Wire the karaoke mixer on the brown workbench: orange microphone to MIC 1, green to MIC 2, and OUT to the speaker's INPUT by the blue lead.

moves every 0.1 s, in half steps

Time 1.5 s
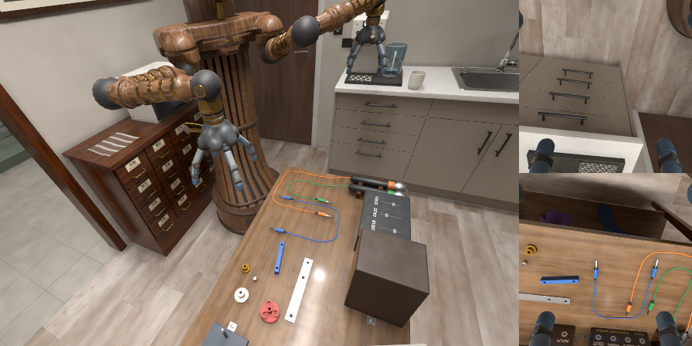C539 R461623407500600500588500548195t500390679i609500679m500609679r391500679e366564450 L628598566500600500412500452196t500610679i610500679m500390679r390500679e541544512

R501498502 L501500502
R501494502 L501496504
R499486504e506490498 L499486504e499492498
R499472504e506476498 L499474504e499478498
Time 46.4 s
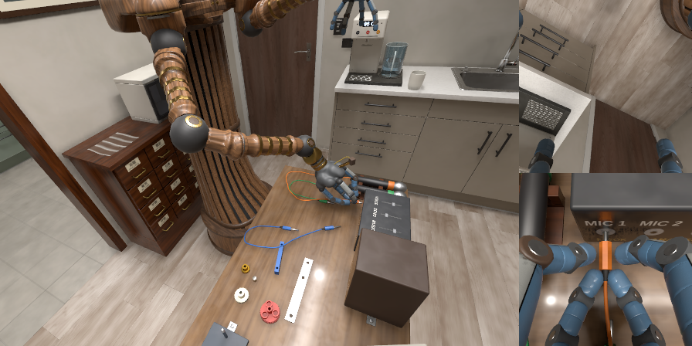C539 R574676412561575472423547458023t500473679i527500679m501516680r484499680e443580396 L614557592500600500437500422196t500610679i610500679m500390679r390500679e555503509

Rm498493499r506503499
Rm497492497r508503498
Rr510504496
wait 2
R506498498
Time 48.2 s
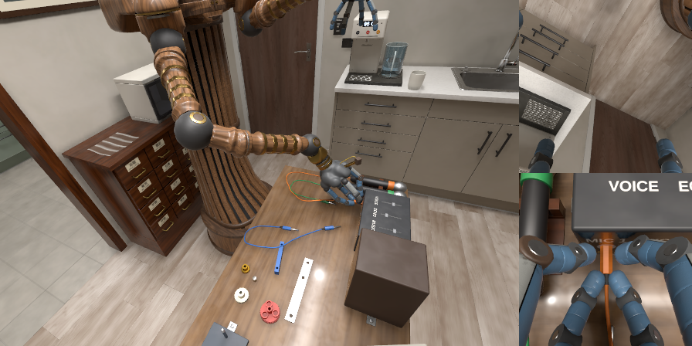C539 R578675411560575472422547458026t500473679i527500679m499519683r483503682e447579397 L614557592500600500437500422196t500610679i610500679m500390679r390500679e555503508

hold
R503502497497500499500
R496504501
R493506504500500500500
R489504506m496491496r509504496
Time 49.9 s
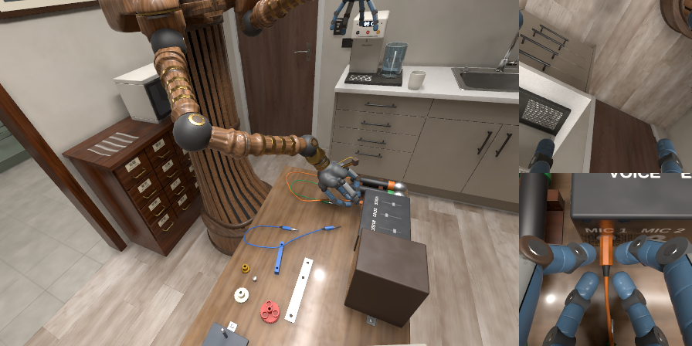C539 R576676412559575472422546458030t500473679i527500679m501523682r477499682e445580397 L614558592500600500437500422196t500610679i610500679m500390679r390500679e555503509

Rm499501499r500501499
Rm499499498r502501498
Rm499498498r502500498
hold
R496496501t500504500i497500500m500500499r499500499
R491480505t500503499i497500499m500498498r502500498
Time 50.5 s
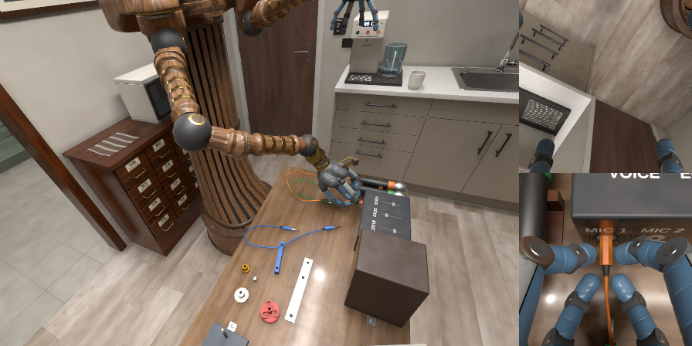C539 R575676412559576472422546458028t500475679i526500679m500522679r477500679e445579397 L614558592500600500437500422196t500610679i610500679m500390679r390500679e555503509

R482462510t500506497i492500496m500493496r507500496
R469446515t500501500i498500500m500501500r499500500
R455438522e466476482
R434456531e450490483
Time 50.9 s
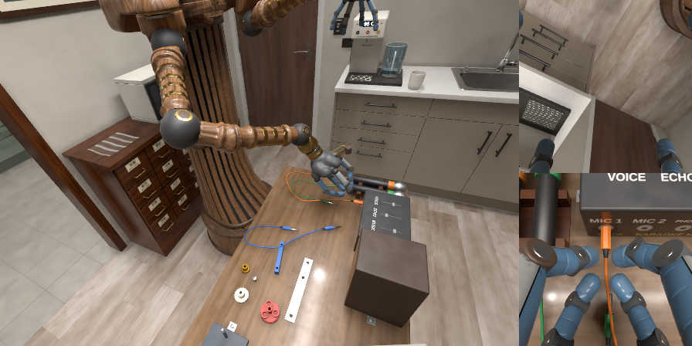C539 R567664416560575472422546458026t500477679i523500678m500522678r478500678e439574393 L614558592500600500437500422196t500610679i610500679m500390679r390500679e555503509

R417480541
R405498545499500498500
R405510545
R415514542
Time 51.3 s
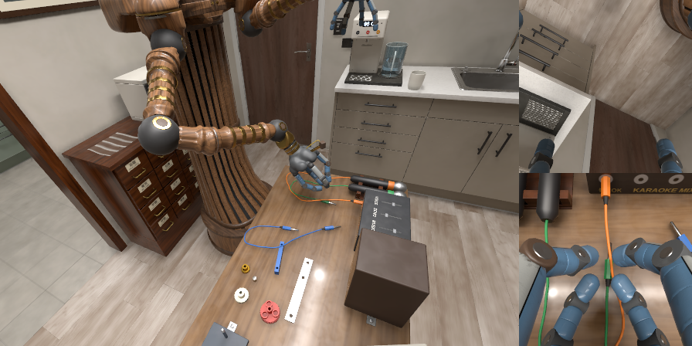C539 R547664425561575472423547458027t500476679i523500679m500523678r477500678e424576391 L614557592500600500437500422196t500610679i610500679m500390679r390500679e555503509

R426514538500500500500e449524505
R441512531e458522506
R455508524e472512503
R475504513e488506502
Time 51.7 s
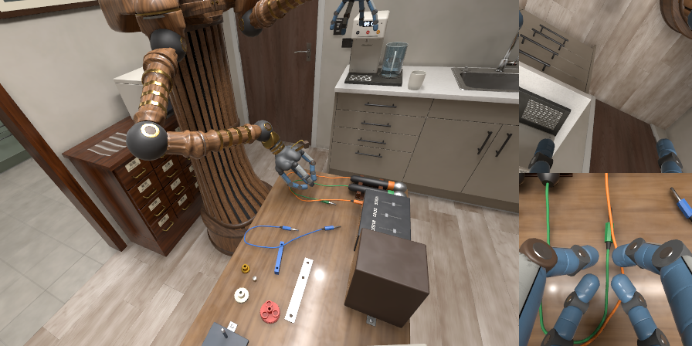C539 R536666430561574472423547458027t500476679i523500679m500523678r477500678e414580391 L614557592500600500437500422196t500610679i610500679m500390679r390500679e555503509

hold
hold
hold
R516508490500502500500
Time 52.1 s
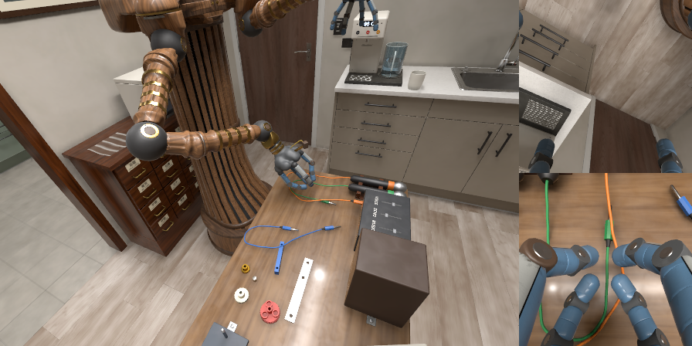C539 R536667430560575472422547458027t500476679i523500679m500523678r477500678e413581391 L614557592500600500437500422196t500610679i610500679m500390679r390500679e555503509

R534518476500504500500
R548526467500506500500
R553528463500506500500
R547528469500504500500e535520511
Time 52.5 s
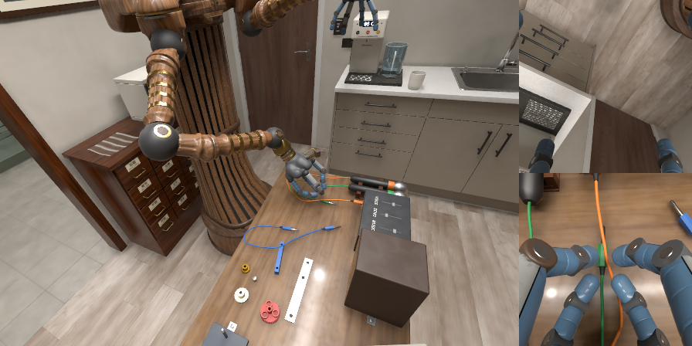C539 R547673422559575470421547461027t500476679i523500679m500523678r477500678e421582393 L614557592500600500437500422196t500610679i610500679m500390679r390500679e555503509

R537528477499504498500e528524514
R523528488e521522512
R512528498
R503526503
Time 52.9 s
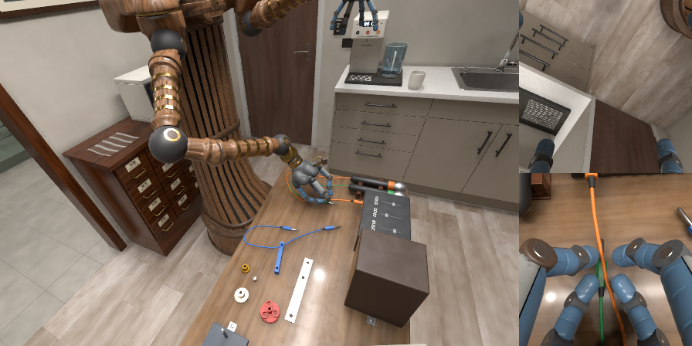C539 R552680420559575469420547462027t500476679i523500679m500523678r477500678e426587395 L614557592500600500437500422196t500610679i610500679m500390679r390500679e555503509

R502520506
R502514506
R502512506
hold
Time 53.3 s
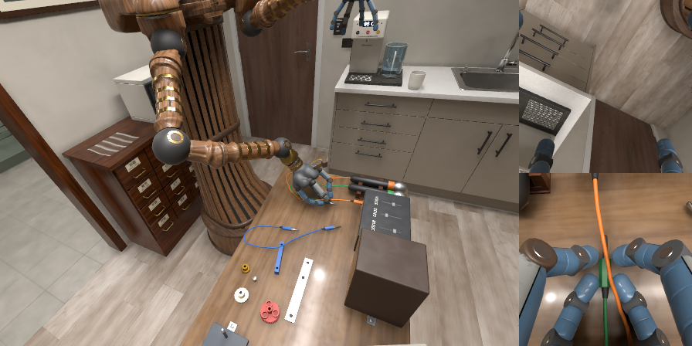C539 R552683421559574469420547462026t500476679i523500679m501522678r478499678e427590396 L614557592500600500437500422196t500610679i610500679m500390679r390500679e555503509

hold
Rr499501501
Rm499502501
Rt500503500i497500500m499499501r501501501
R498504501t500505500i495500500m499497501r504501501
R498508501t500505500m499501501r499501501
R500508500t500505500i495500500r498501500
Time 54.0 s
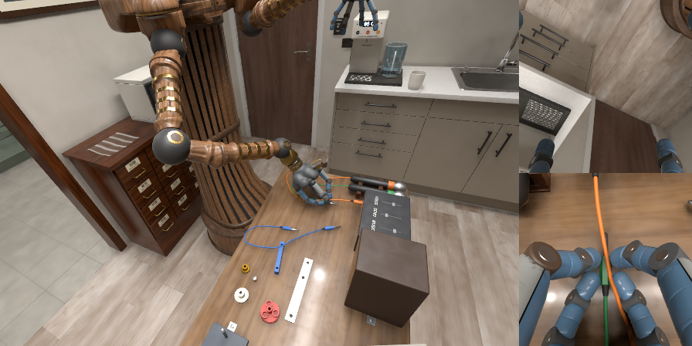C539 R552684421559574469420547462019t500481679i520500679m502520678r481498679e427590397 L614557592500600500437500422196t500610679i610500679m500390679r390500679e555503509

Rt500504498i495500498m498496498r505502498
Rt500509494i486500492m497486493r514502493
Rt500515491i478500486m497477487r524503487
Rt500516491i477500485m497475485r526503485
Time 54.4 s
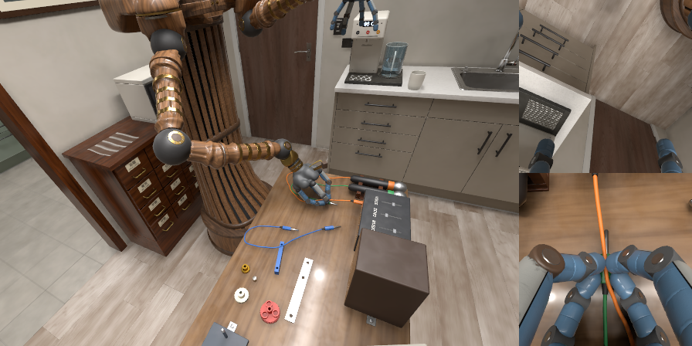C539 R553685421559574469420547462008t500487676i513500676m505515676r485495676e427590397 L614558592500600500437500422196t500610679i610500679m500390679r390500679e555503509

Rt500499498i499500499m495494499r506505499
Rt500489502i506499501m494488493r512506493
Rt500488502
Rt500489503i507501501m494486491r513506491
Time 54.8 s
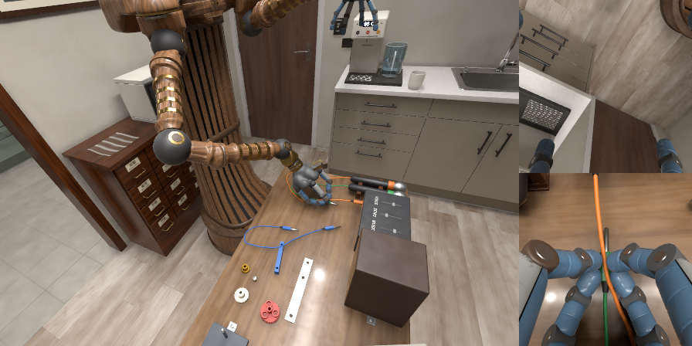C539 R552685421559574469420547462013t500481677i516499676m506514676r486494677e427590397 L614557592500600500437500422196t500610679i610500679m500390679r390500679e555503509

Ri508501502m493488493r511507493
Ri509501502
hold
hold
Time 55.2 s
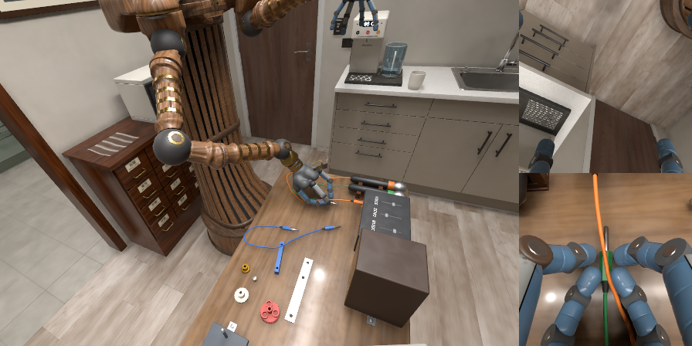C539 R552685421559574469420547462020t500473679i525500678m507513675r487493675e427590397 L614557592500600500437500422196t500610679i610500679m500390679r390500679e555503509

hold
hold
R493484504
R489466506501498502500
R490454497501498504500e501462483
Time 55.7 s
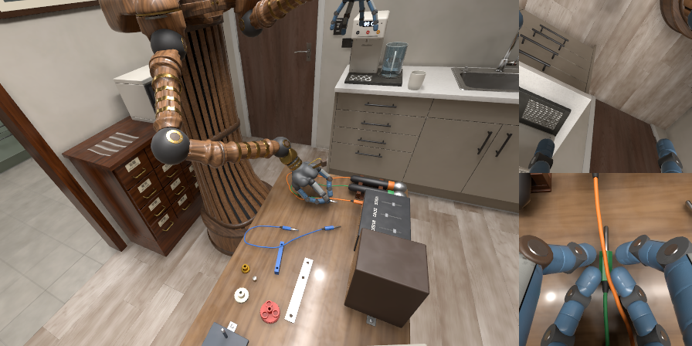C539 R551681421559575469420547462020t500473679i528500679m507513675r487493675e426588396 L614557592500600500437500422196t500610679i610500679m500390679r390500679e555503509

R499450484502498506500e504456482
R517466463502496506500
R532488440501496504500
R537498436501496504500
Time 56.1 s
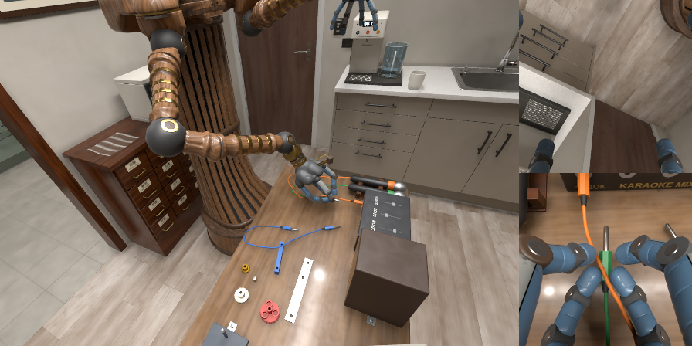C539 R555675413557577471420545461020t500473679i528500679m507513675r487493675e428578392 L614557592500600500437500422196t500610679i610500679m500390679r390500679e555503509

R533500447503496503500
R526498457
R517498471501498502500
R507498485
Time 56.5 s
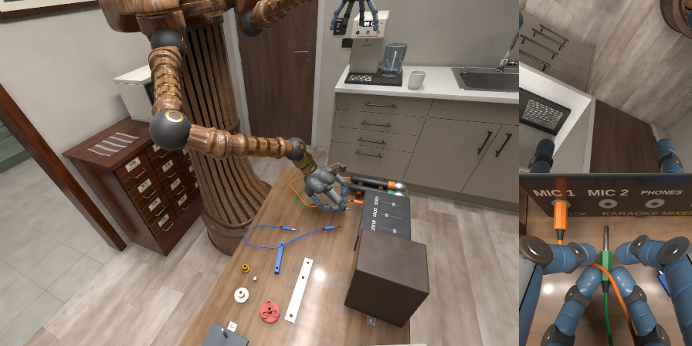C539 R561675403556579474420543459020t500473679i528500679m507513675r487493675e434572391 L614557592500600500437500422196t500610679i610500679m500390679r390500679e555503509

hold
hold
R500498500
R504500499499500498500
R506502498
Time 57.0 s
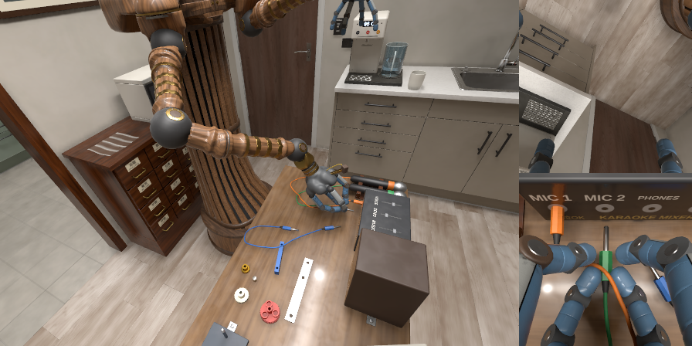C539 R562675402556579474420544459020t500473679i528500679m507513675r487493675e434572391 L614557592500600500437500422196t500610679i610500679m500390679r390500679e555503509

R508504497499498498500
R508504499497498497500
R508504499
R508502497499500498500
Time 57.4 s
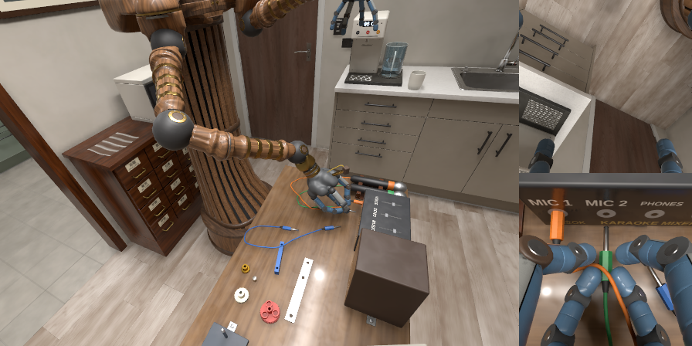C539 R564676402557577473421544458020t500473679i528500679m507513675r487493675e435574392 L614557592500600500437500422196t500610679i610500679m500390679r390500679e555503509

R507498496
R508498497e508506504
R508498497
R508498497
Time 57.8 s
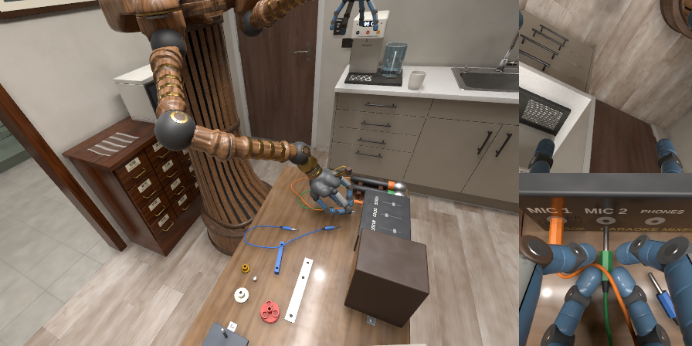C539 R565677401558577474421545458020t500473679i528500679m507513675r487493675e436575392 L614557592500600500437500422196t500610679i610500679m500390679r390500679e555503509

R509496497
R509498497
R508498497
R508496497
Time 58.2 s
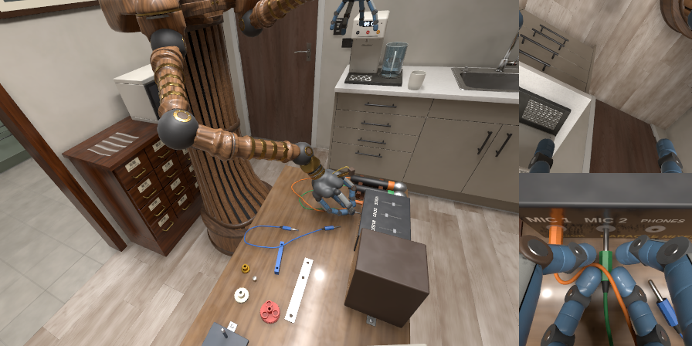C539 R568677400558577474421545458020t500473679i528500679m507513675r487493675e438574392 L614557592500600500437500422196t500610679i610500679m500390679r390500679e555503509

R508496497
R509496495
R509498495
R508498497
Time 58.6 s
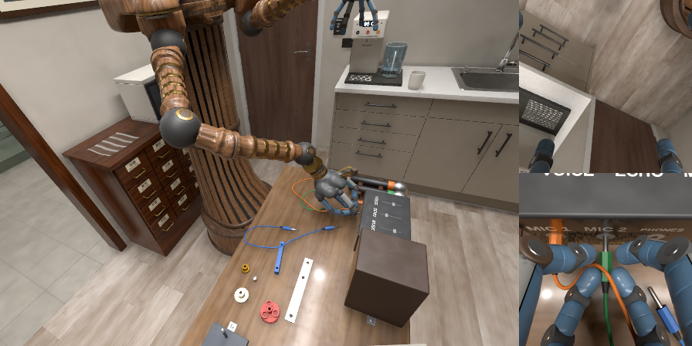C539 R570676399558577474421545458021t500473679i528500679m506513675r487494676e440573393 L614557592500600500437500422196t500610679i610500679m500390679r390500679e555503509

R509498497
hold
hold
R502498499
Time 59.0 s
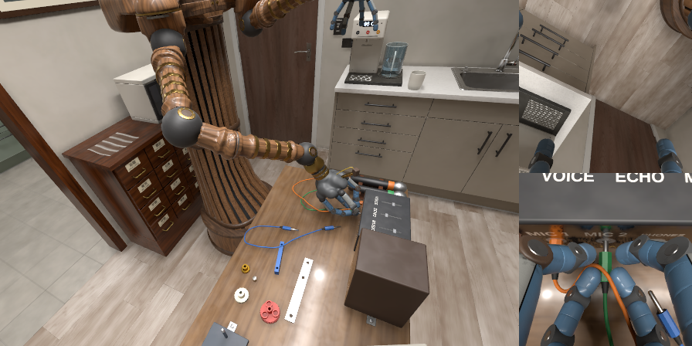C539 R571676398558577474421545458021t500473679i528500679m506513675r486494676e441573393 L614557592500600500437500422196t500610679i610500679m500390679r390500679e555503509

hold
Rm498502499r498502499
Rm500506500r494500500
Rm500506500r494500500
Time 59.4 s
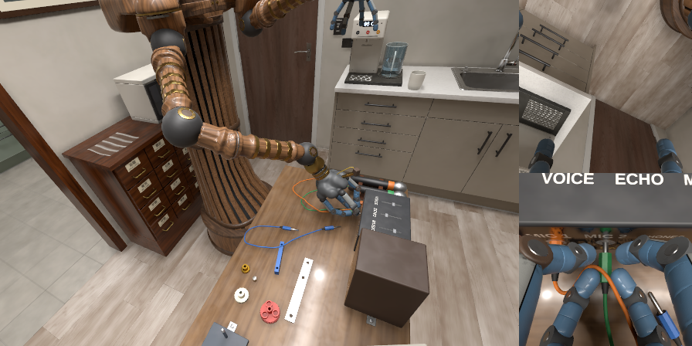C539 R571676398558577474421545458022t500473679i528500679m506515675r485494676e441573393 L614557592500600500437500422196t500610679i610500679m500390679r390500679e555503509

Rm500506500r494499500
Rm499506500r494501500
Rm497508502r494503502
Rm496505503r496504503
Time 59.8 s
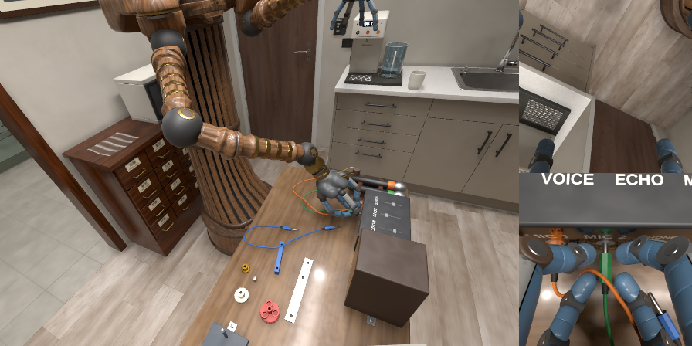C539 R571676398558577473421545458031t500473679i528500679m505523675r477496675e441573393 L614557592500600500437500422196t500610679i610500679m500390679r390500679e555503509

Rm496502503r498504503
hold
Rm498499501
hold
hold
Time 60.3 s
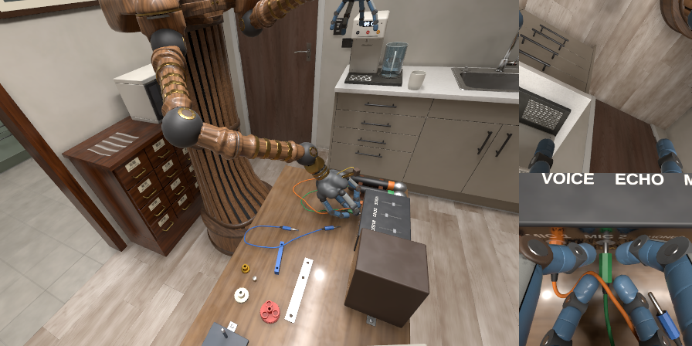C539 R571676398558577473421545458033t500473679i528500679m500525679r476499678e441573393 L614557592500600500437500422196t500610679i610500679m500390679r390500679e555503509

hold
hold
R491500505499500498500
R482500508499500496500
R478500510498500494500
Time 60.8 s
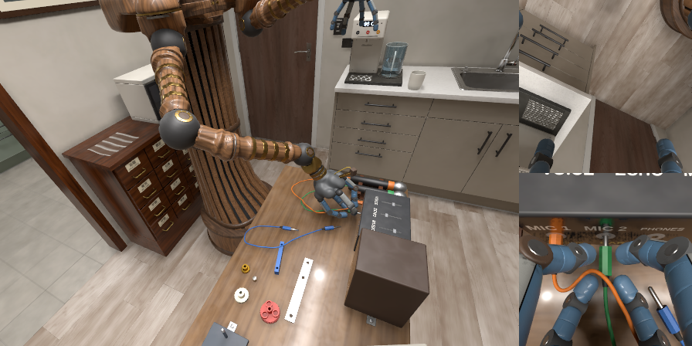C539 R569676399559576473422546458033t500473679i528500679m500525679r476499678e438574393 L614558592500600500437500422196t500610679i610500679m500390679r390500679e555503509

R482498508498502494500
R489498506
R494498502499500498500
R498500501
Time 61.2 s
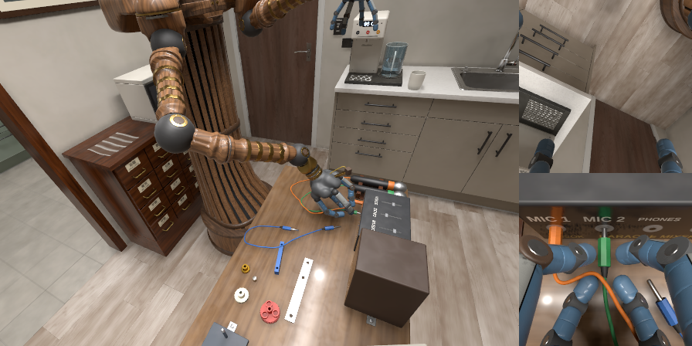C539 R567676400561574472423547458033t500473679i528500679m500525679r476500678e434577393 L614557592500600500437500422196t500610679i610500679m500390679r390500679e555503509

hold
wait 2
Rm500494500r506500500
hold
Rm500494500r506500500
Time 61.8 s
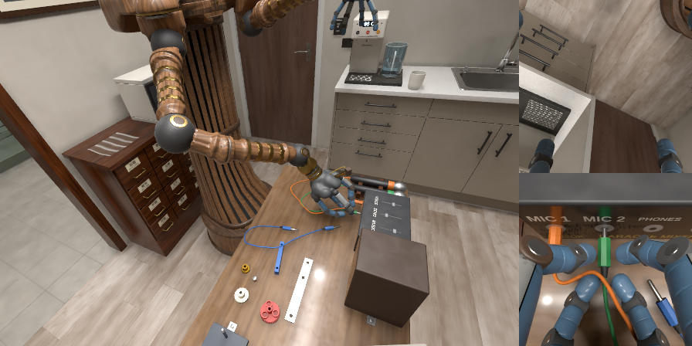C539 R567677400561574472423547458029t500473679i528500679m500522679r479500679e434577393 L614557592500600500437500422196t500610679i610500679m500390679r390500679e555503509

Rm500494500r506500500
Rm500494500r506500500
Rm500494499r506500499
Rm500494499r506501499
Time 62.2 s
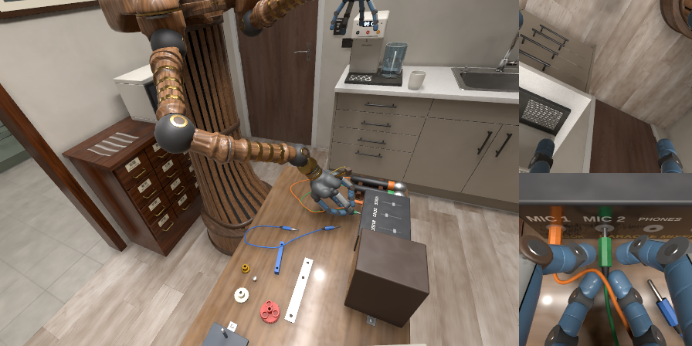C539 R567677400561574472423547458023t500473679i528500679m501516680r485499679e434577393 L614557592500600500437500422196t500610679i610500679m500390679r390500679e555503509

Rm500494499r506501499
Rm499494499r506502499
Rm498494499r506503499
Rm497492497r507503498
R502498499m496489495r510504496
Rr513504493
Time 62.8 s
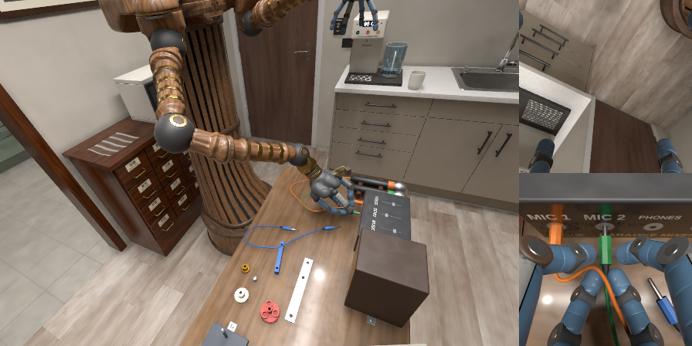C539 R567676400561575472423547458022t500473679i528500679m501515681r486499681e434577393 L614557592500600500437500422196t500610679i610500679m500390679r390500679e555503509

R506496498
R511494496
R513492494
R514492493r509501495
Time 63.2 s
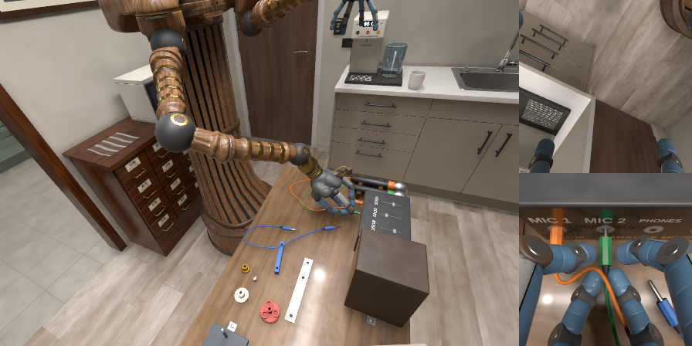C539 R567676400560575473422547458022t500473679i528500679m500515681r486500681e435576393 L614557592500600500437500422196t500610679i610500679m500390679r390500679e555503509

R516494492r512501494
R518496492r513500493
R516496492r513501493
R516494492
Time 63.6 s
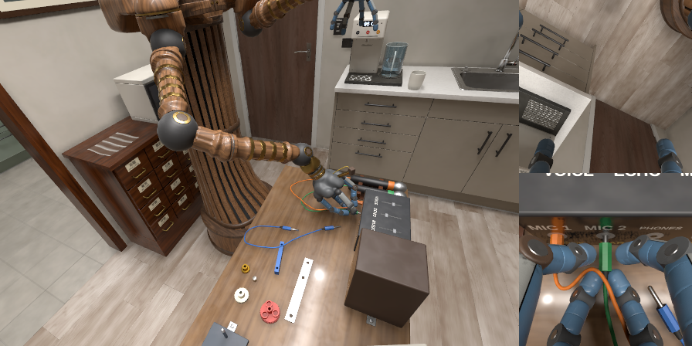C539 R569676399560575473422547458023t500473679i528500679m499516682r485500681e437575393 L614557592500600500437500422196t500610679i610500679m500390679r390500679e555503509

R518496492
R518496492
R518494492
R516494490
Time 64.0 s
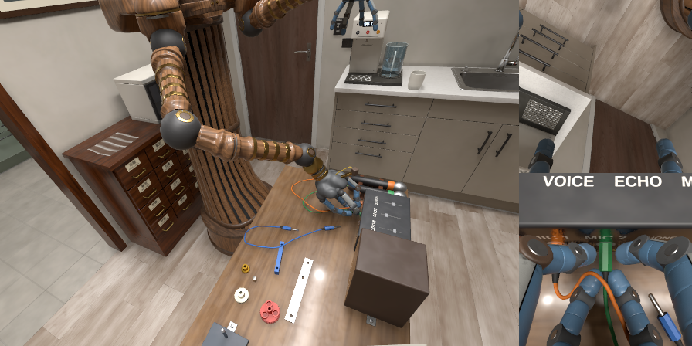C539 R571676398560575473422547458023t500473679i528500679m499516682r485500681e440575393 L614557592500600500437500422196t500610679i610500679m500390679r390500679e555503509

R514494491
hold
hold
R505498496
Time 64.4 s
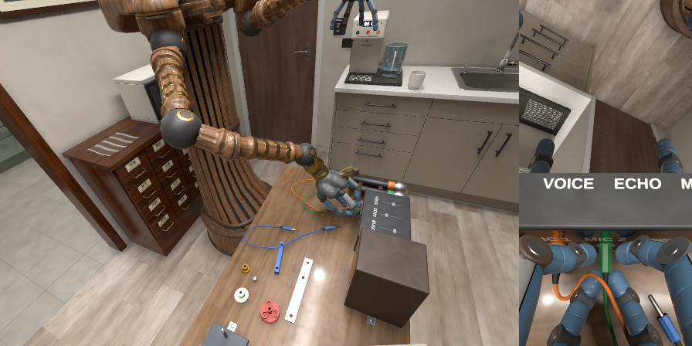C539 R572676398560575473422547458024t500473679i528500679m498517682r484501681e440574393 L614557592500600500437500422196t500610679i610500679m500390679r390500679e555503508

R498500501497500499500
R493500504500500500500e494512502
R489500506e494510502
R491498505e496506501
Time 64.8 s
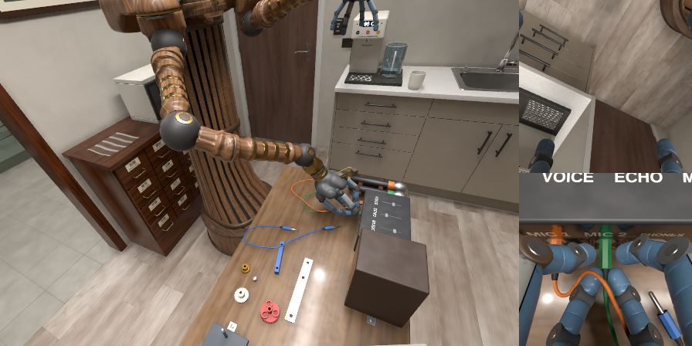C539 R571676398560576473422547458021t500473679i528500679m501514681r487497680e438576393 L614558592500600500437500422196t500610679i610500679m500390679r390500679e555503509

hold
Rm495491496
Rr511503494
Rm500506501r494500501
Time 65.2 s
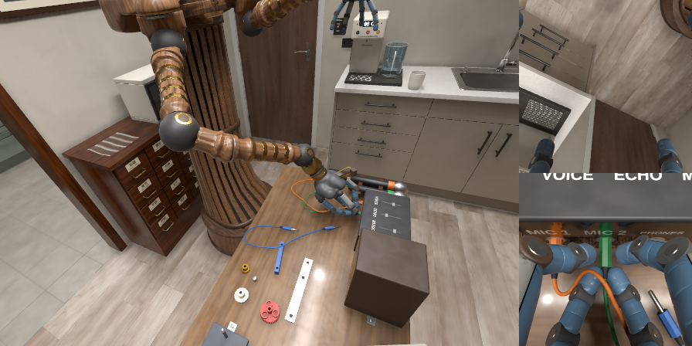C539 R570676398560575473422547458020t500473679i528500679m502513681r487496680e438576393 L614557592500600500437500422196t500610679i610500679m500390679r390500679e555503509

hold
Rm500506501r494501501
Rm500506500r494501500
R499500503m499506500r494501500
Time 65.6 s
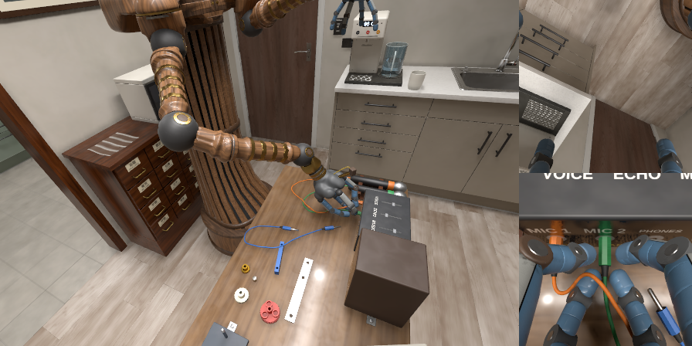C539 R570676399560575473422547458026t500473679i528500679m502519682r482497680e437576393 L614557592500600500437500422196t500610679i610500679m500390679r390500679e555503509

Rr494502500
Rm499503499r497502499
Rm499500498
hold
hold
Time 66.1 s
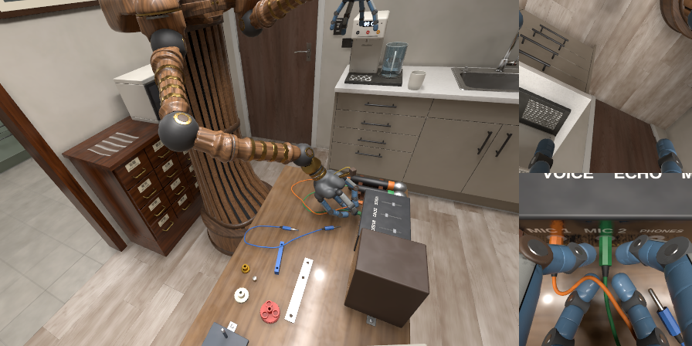C539 R570676399560575473422547458030t500473679i528500679m500523680r478500679e437576393 L614557592500600500437500422196t500610679i610500679m500390679r390500679e555503509

R491496511t500503500i497500500m500501499r498500500
R482494521501500504500t500502499i497500499m500496498r502500499
R476492529503500508500t500506497i492500496m500490495r508500496
R476490534503502509500t500501500i499500500m500499500r500499500
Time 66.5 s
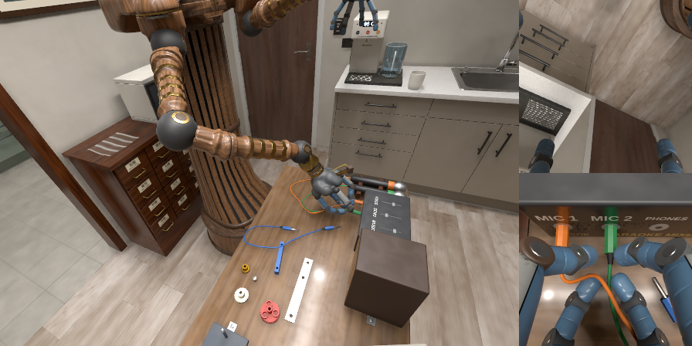C539 R567676402559577473421546458027t500475678i525500678m501522679r479500678e437574392 L614557592500600500437500422196t500610679i610500679m500390679r390500679e555503509

R479488539508502516500t500503499i495500498m499496498r503500498
R483484542511500526500t500506498i492500497m499493496r507500497
R484474539511498526500t500500501i500500501m499505501r496500502
R483466531510498522500
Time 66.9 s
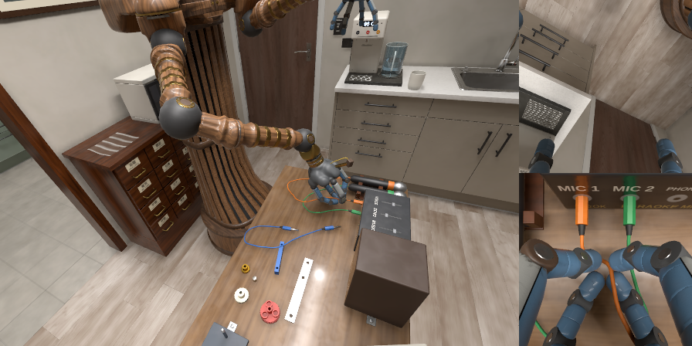C539 R562673410547585478416537461014t500481676i519500676m500515675r485500675e443564391 L614557592500600500437500422196t500610679i610500679m500390679r390500679e555503509

R481458519508496516500i505500503m500510504
R482452510506494511500t500498501
R484454503504494507500m500503502
R488460502502496506500m500500501
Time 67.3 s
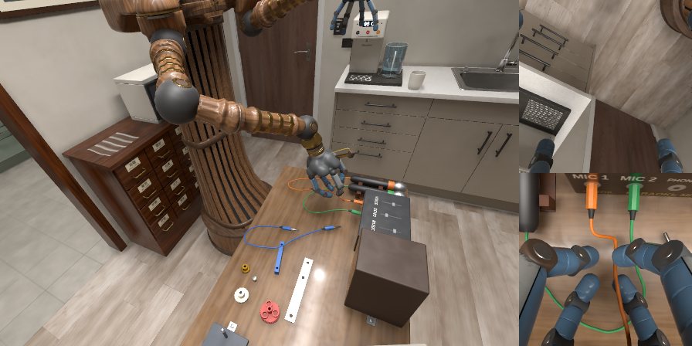C539 R558663414539591484414530459029t500477679i523500679m500525679r478500679e444553389 L614557592500600500437500422196t500610679i610500679m500390679r390500679e555503509

R494476500501498504500m500499500
Rm500498499
Rm500498499
hold
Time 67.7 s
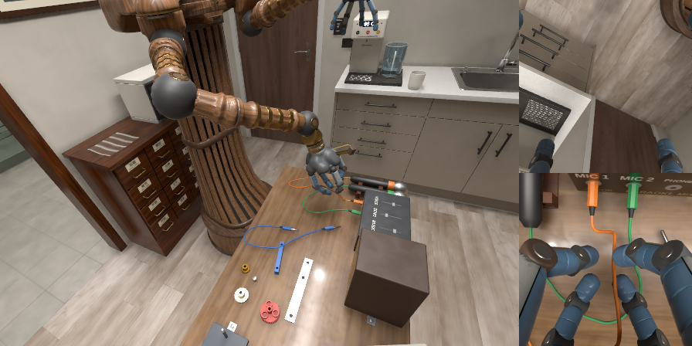C539 R557661414537591485414528459028t500477679i523500679m500524680r477500679e444550389 L614558592500600500437500422196t500610679i610500679m500390679r390500679e555503509

R498496501
Rm500506500
hold
Rm500506500
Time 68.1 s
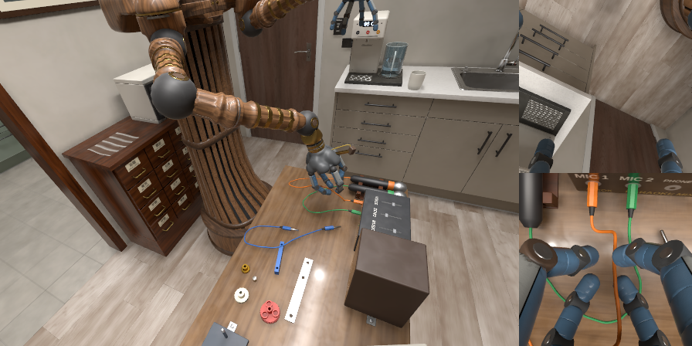C539 R557661414537591485414528459030t500477679i523500679m500526679r477500679e444550389 L614557592500600500437500422196t500610679i610500679m500390679r390500679e555503509

Rm500506499
Rm500506499
Rm500506499
Rm500506499
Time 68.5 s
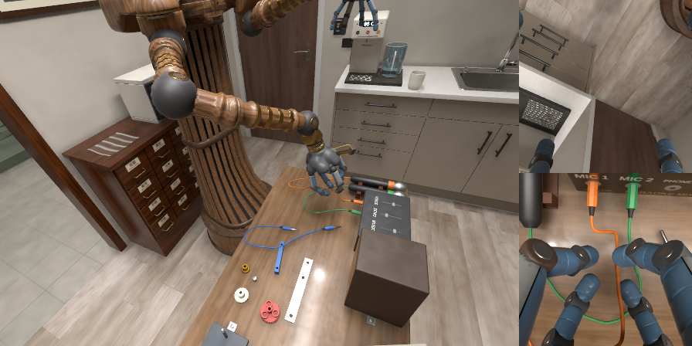C539 R557661414537591485414528459038t500477679i523500679m500534678r477500679e444550389 L614557592500600500437500422196t500610679i610500679m500390679r390500679e555503509

Rm500507499
Rm500508500
Rm500509501
Rm500510501
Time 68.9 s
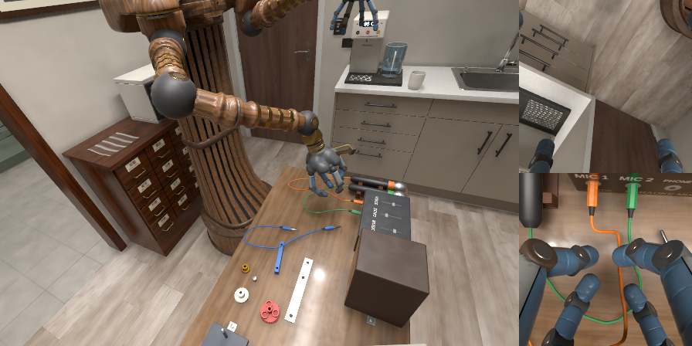C539 R557661414537591485414528459046t500477679i523500679m500542678r477500679e444550389 L614557592500600500437500422196t500610679i610500679m500390679r390500679e555503509

Rm500510501
Rm500509501
hold
Rm500503500
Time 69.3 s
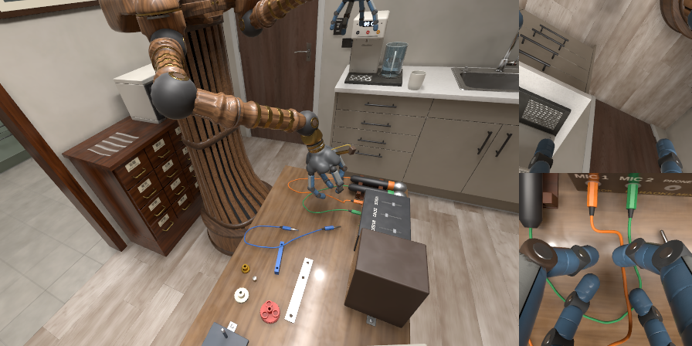C539 R557661414537591485414528459058t500477679i523500679m500554679r477500679e444550389 L614557592500600500437500422196t500610679i610500679m500390679r390500679e555503509

hold
hold
hold
hold
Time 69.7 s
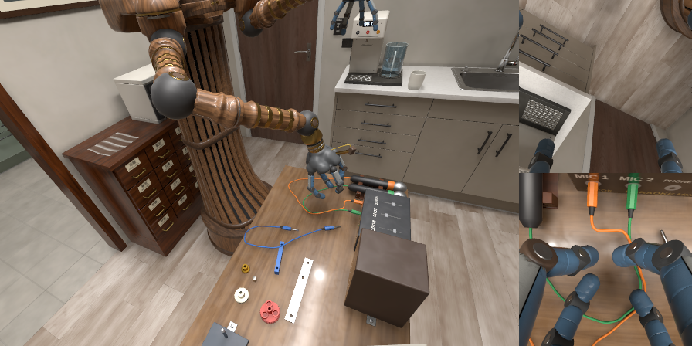C539 R557661414537591485414528459059t500477679i523500679m500555679r477500679e444550389 L614557592500600500437500422196t500610679i610500679m500390679r390500679e555503509

R485502486498492494500m500495500
R469506470499484490500m500490500e456490488
R455508454499478485500m500488500e446462485
R447510444498474482500m500488500e447450486
